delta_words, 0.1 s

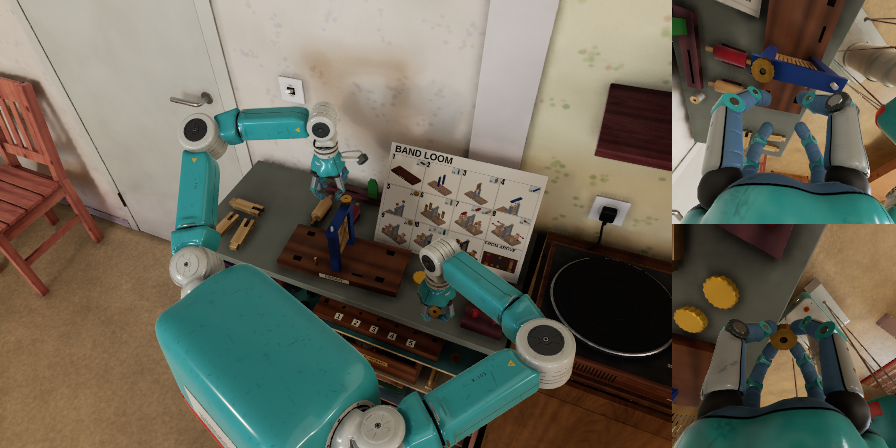R 158 1042 688, 0 100 1, -72 1 -70, 24, tips 0 -19 122, 19 0 123, 0 18 123, -19 0 123. L -83 867 956, 0 100 0, 60 0 -80, 42, tips 0 27 123, 27 0 123, 0 -28 123, -28 0 123. Base. Camera 1125, -6 72 69, 100 8 0

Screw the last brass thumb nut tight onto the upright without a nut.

R left 1 up 1 near 1 tipaway 0 close 15t500509496i484500493m500486493r514500493 L left 1 up 1 near 1 tipaway 0 open 1t500500500i500500500m500500500r500500500 B455498517
